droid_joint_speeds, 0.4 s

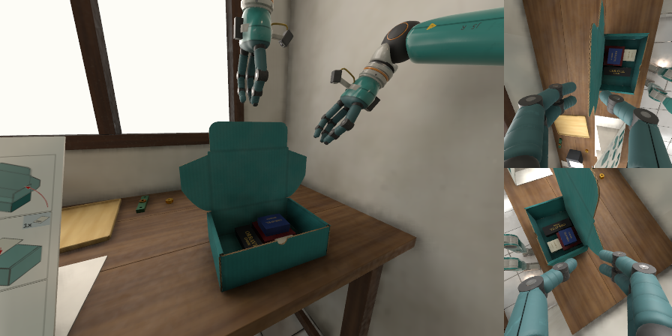R joints 80 53 -40 60 -81 87 -154, 623 -224 256, 16 53 -83, 99 -11 12, 32, tips 0 -25 145, 12 24 147, -12 24 147. L joints 122 11 -80 25 -84 95 -125, 609 -32 346, 23 6 -97, -93 -27 -24, 34, tips 0 26 145, 12 -25 146, -12 -25 147. Torso joints 477. Base. Head -4 14. Camera 201 -6 281, 97 -7 -24, -7 -100 0

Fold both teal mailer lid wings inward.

[0.00, 0.00, 0.00, 0.01, 0.00, 0.00, 0.00, 0.74, 0.000, 0.000, 0.000, 0.000, 0.000, 0.000, 0.000, 0.000, 0.000, -0.22, 0.10, -0.05, 0.29, -0.05, -0.18, 0.18, 0.78, 0.000, -0.008, 0.000, 0.000, 0.006, -0.001, 0.000, 0.011, 0.000, 0.000, 0.000, 0.000, 0.000, 0.00, 0.00]
